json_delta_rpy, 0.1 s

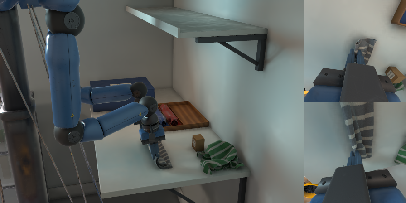R 383 -131 44, 11 -1 -99, 99 -7 11, 3. L 399 59 44, 12 -1 -99, 99 -8 12, 10. Base. Camera 38 -1222 709, 28 90 -35, 95 -30 -1

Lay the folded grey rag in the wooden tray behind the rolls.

{"right": {"position": {"x": 2.8, "y": 0.4, "z": 6.4}, "rotation": {"roll": -0.4, "pitch": -1.2, "yaw": 0.0}, "grip": 0.05}, "left": {"position": {"x": 2.8, "y": 0.2, "z": 6.9}, "rotation": {"roll": 0.0, "pitch": -1.0, "yaw": 0.0}, "grip": 0.07}}
